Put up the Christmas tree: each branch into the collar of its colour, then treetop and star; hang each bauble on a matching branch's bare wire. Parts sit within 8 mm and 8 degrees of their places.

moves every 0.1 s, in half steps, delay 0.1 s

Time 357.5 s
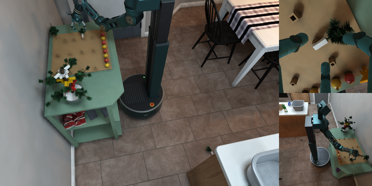C558 R370781595494600503580503560066t500459653i536521653m464521653e437752570

R505510518503502503500
R501502503
hold
hold
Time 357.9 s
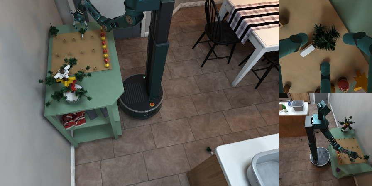C558 R372784601490599506581504559066t500459653i536521653m464521653e440754572

R497518501501500503500
R495538502
R495544502
R495536502
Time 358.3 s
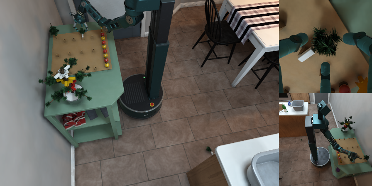C558 R371789601489599506581505559066t500459653i536521653m464521653e441756571

R497528501
R499520502
R499510502
R500504500
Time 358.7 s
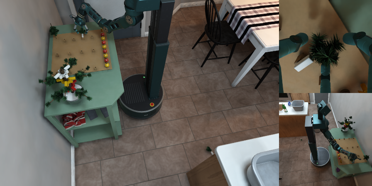C558 R370795601489599506581505559066t500459653i536521653m464521653e441757570

hold
Rt500503500i497498500m503498500
Rt500506500i495497500m505497500
hold
Rt500506500i495497500m505497500
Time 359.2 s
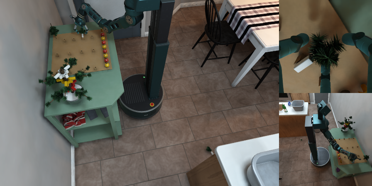C558 R370795601489599506581505559061t500462653i534519653m467519653e441757570

Rt500506500i495497500m505497500
Rt500504499i495497499m505497499
Rt500508497i489494496m511494496
Rt500513495i483490493m517490493
Rt500514495i482490493m518490493
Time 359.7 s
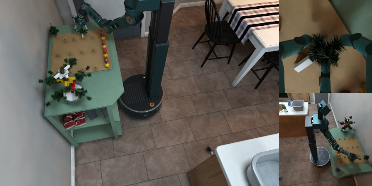C558 R370795601489599506581505559054t500465653i531518653m469518653e441757570

R500496500504500502500
R501492498505500502500
R499490497506500501500
R499490497506500501500
